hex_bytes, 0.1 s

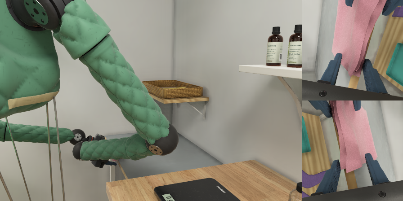R -180 556 1319, 69 43 59, 43 -89 15, 47. L -213 553 1415, 87 45 18, -43 89 -14, 40. Base. Camera 1360, 0 18 98, 100 0 0

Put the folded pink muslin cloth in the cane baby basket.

7FB8087F0800800800AC47F87EF803800800800B4F800800800
